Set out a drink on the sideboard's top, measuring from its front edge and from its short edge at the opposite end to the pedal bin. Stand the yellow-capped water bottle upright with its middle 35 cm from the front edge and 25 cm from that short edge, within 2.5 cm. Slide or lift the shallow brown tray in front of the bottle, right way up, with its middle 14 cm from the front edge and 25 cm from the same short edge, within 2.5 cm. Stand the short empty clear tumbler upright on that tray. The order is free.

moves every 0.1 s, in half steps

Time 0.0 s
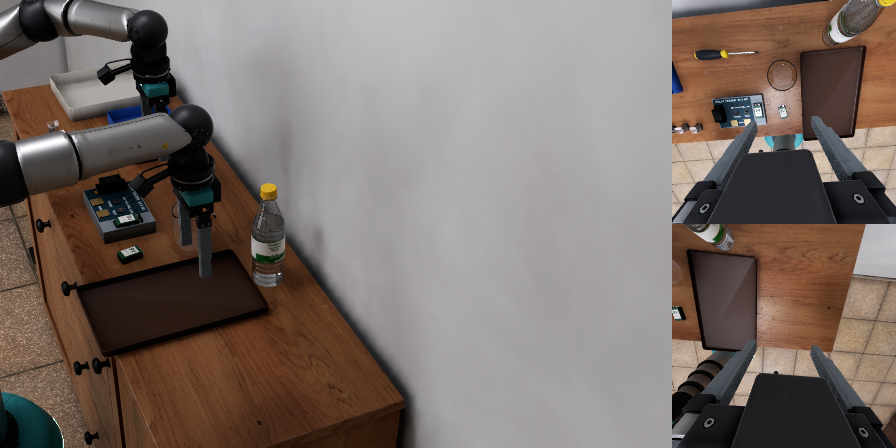C535 R456726549500600500544500410080e398668515 L428727635500600500544500410080e371679670

L500500500500500500466
L502508504
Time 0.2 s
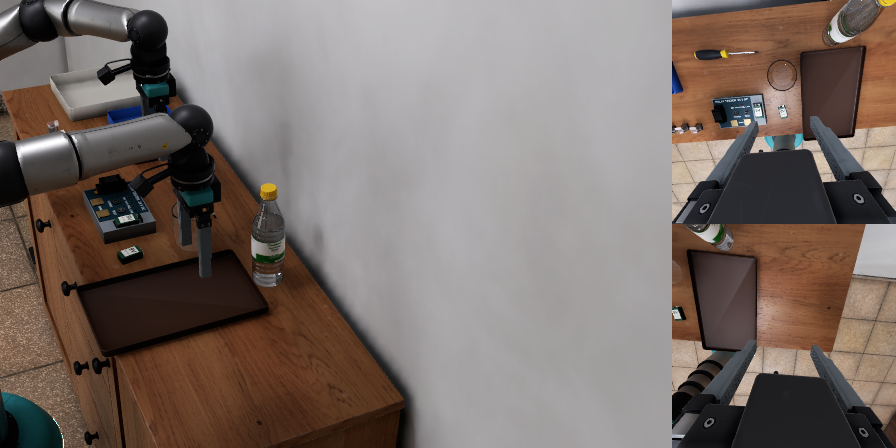C535 R456726549500600500544500410080e398668515 L428727635500600500544500410072e371679670

L506520509
L511540518498500499500
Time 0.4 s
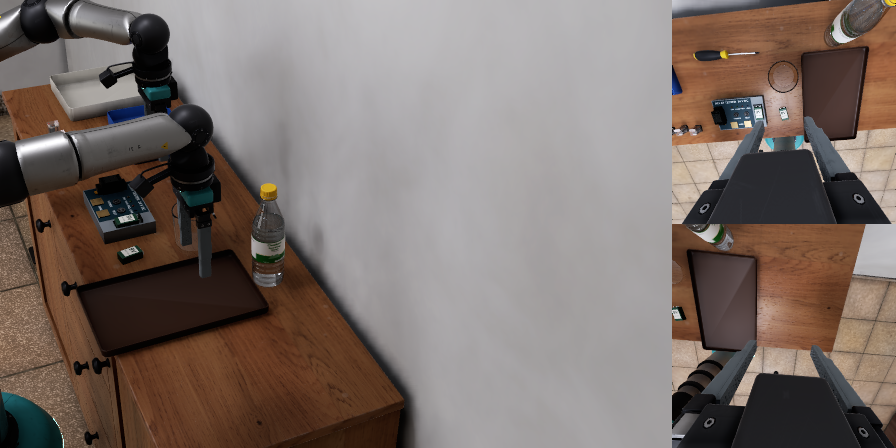C535 R456726549500600500544500410080e398668515 L428730636501600500544500410054e371680670

L519564527497500498500
L522580534496500499500
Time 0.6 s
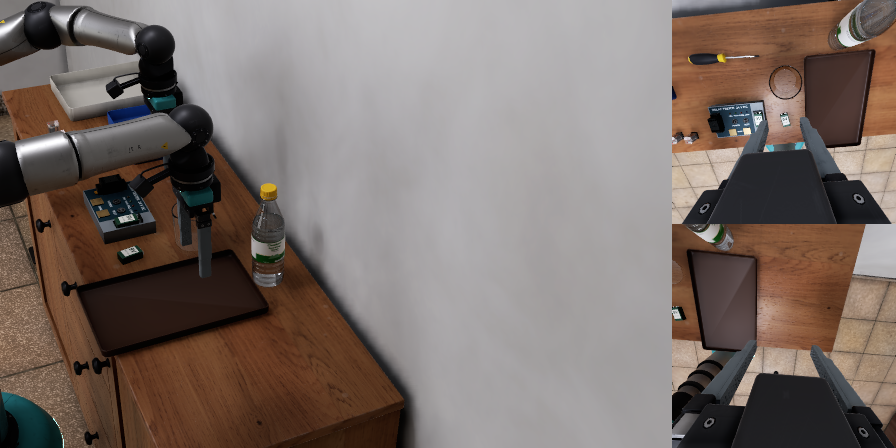C535 R456726549500600500544500410080e398668515 L431738639501600498544498410046e371684673

L524584538
L524582538497500498500
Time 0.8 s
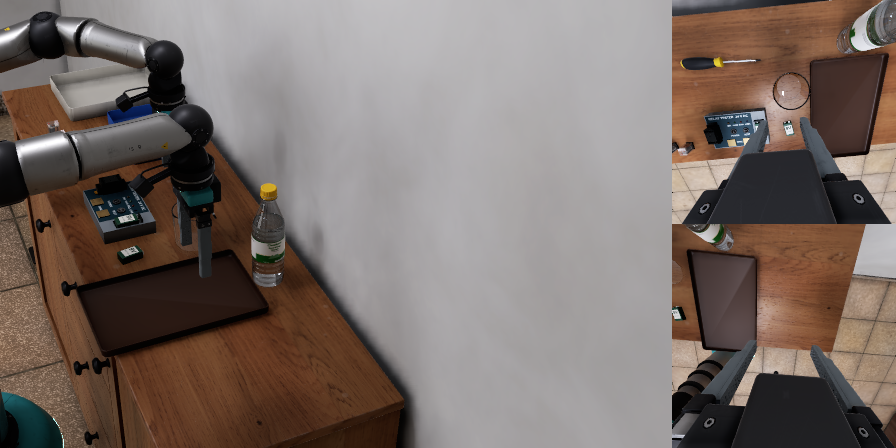C535 R456726549500600500544500410080e398668515 L433747644501600497544497410046e372690674

L523582535e500542510
L518566529497500498500e501530506
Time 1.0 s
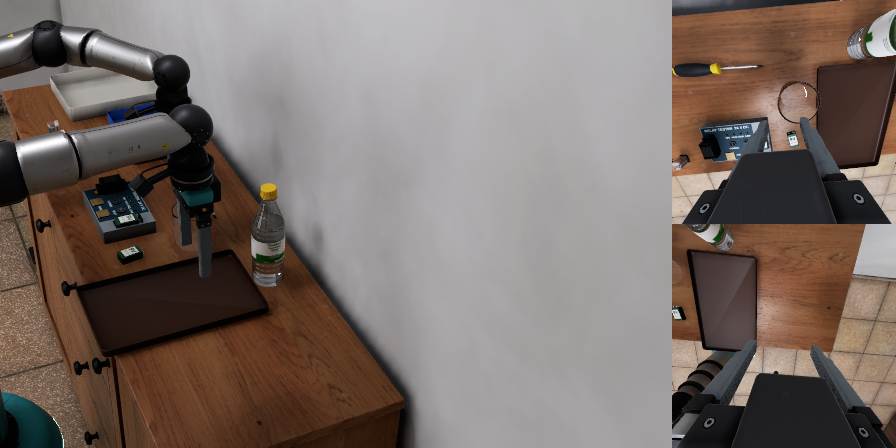C535 R456726550500600500544500410080e398668515 L436756648502600496544496410046e372694675

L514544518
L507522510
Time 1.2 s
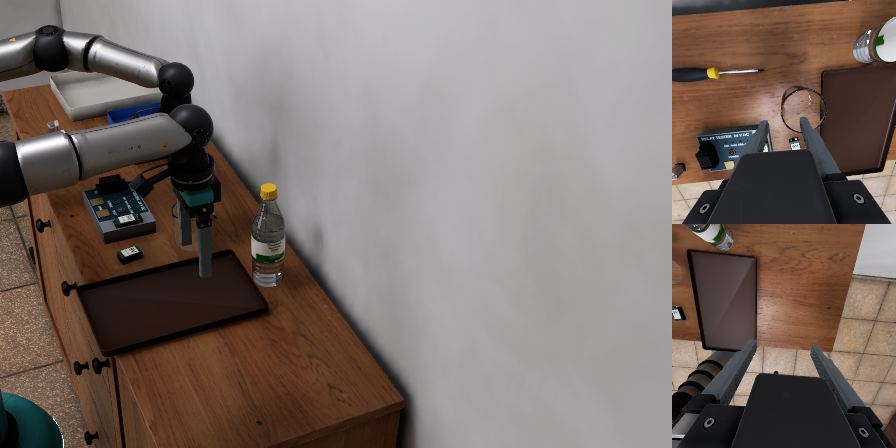C535 R456726549500600500544500410080e398668515 L437760649502600495544495410046e372697675

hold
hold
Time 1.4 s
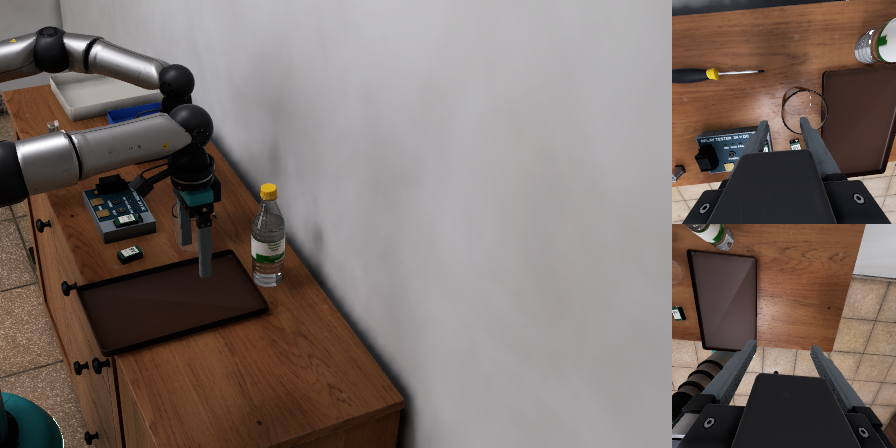C535 R456726549500600500544500410080e398668515 L437760649502600495544495410046e372698675

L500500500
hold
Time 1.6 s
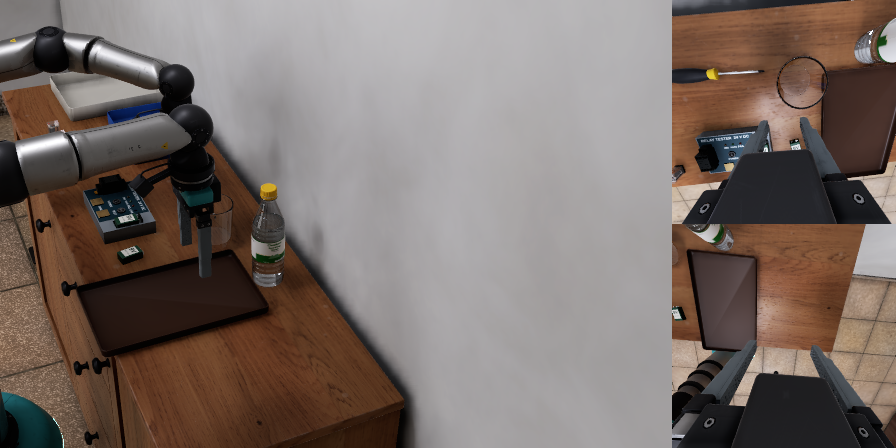C535 R456726549500600500544500410080e398668515 L437760649502600495544495410046e372698675

hold
hold
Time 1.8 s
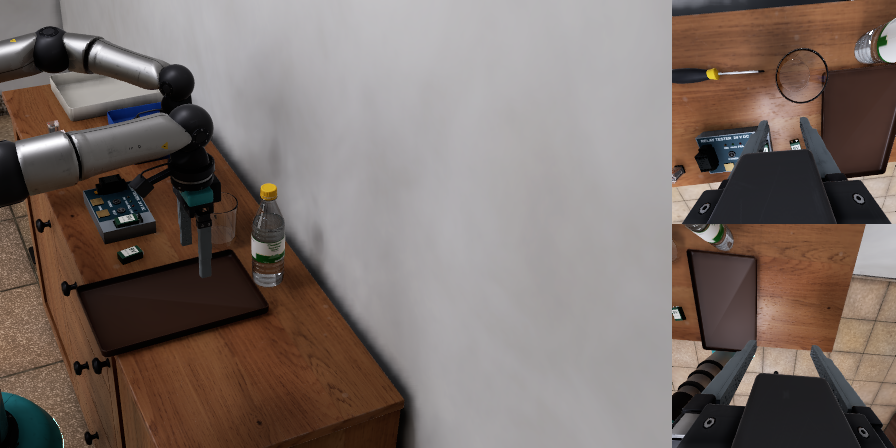C535 R456726549500600500544500410080e398668515 L437760649502600495544495410046e372698675

L508500506502500497500
L520498513504500491500
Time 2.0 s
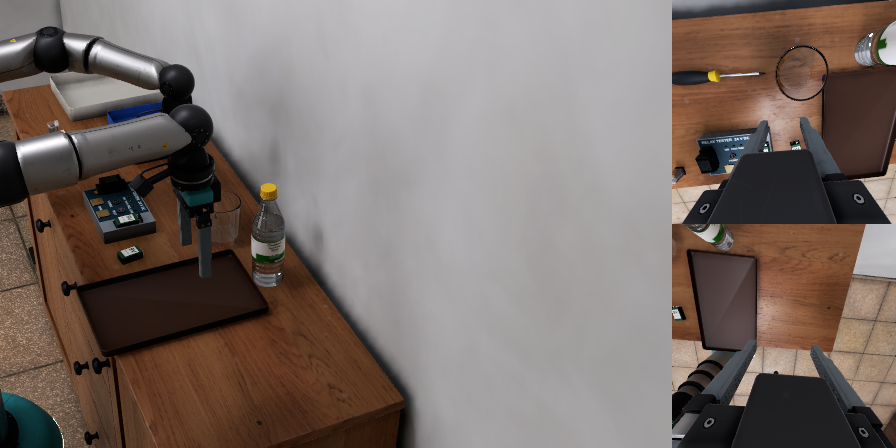C535 R456726549500600500544500410080e398668515 L438760650504600496544495410046e372698675

L534498521506500485500
L544498528509500482500
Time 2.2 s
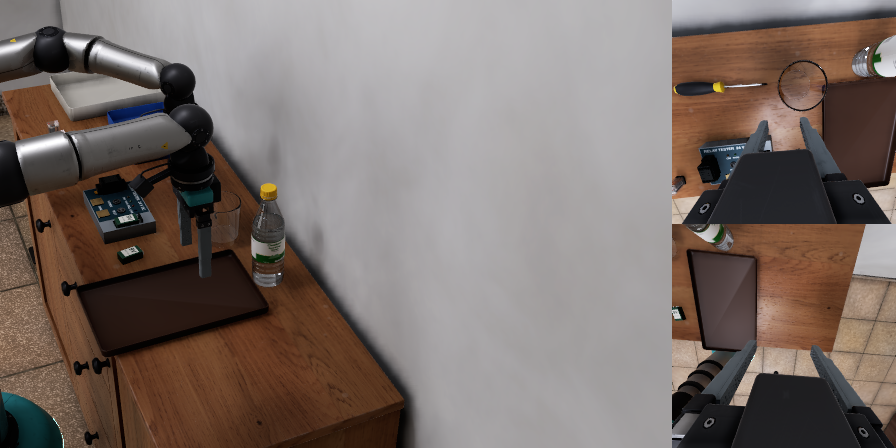C535 R456726549500600500544500410080e398668515 L443760653511599499544495410046e372698675

L539500525509500484500
L526500515507498488500
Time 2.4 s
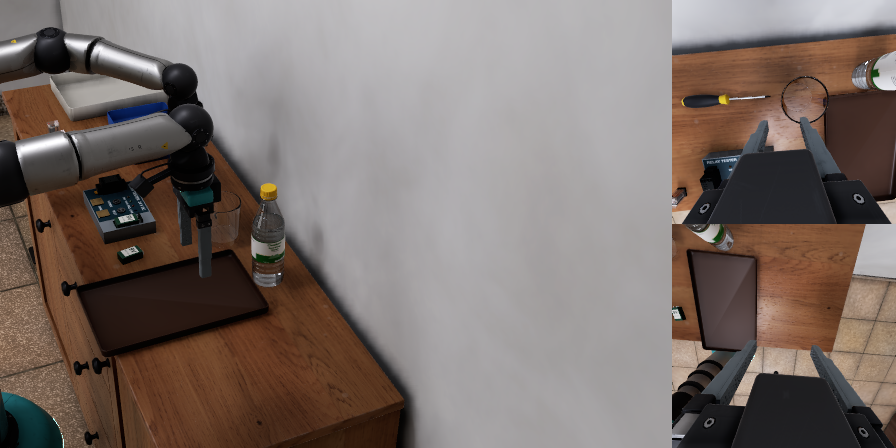C535 R456726549500600500544500410080e398668515 L446760655515599502543495410046e373698675

L512500507
hold
